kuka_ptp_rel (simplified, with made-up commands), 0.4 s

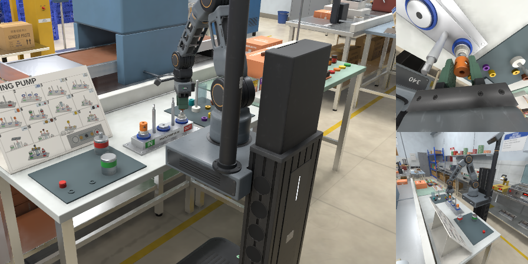R joints 16 15 132 0 34 -71, 377 -93 113, 0 0 -100, 81 -58 0, 29. Torso joints 510. Base. Camera -704 1056 730, 59 -69 -43, -75 -66 4

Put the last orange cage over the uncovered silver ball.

PTP_REL {A1 -0.01, A2 2.85, A3 0.23, A4 0.00, A5 -3.08, A6 0.00}
GRIP(24.5)
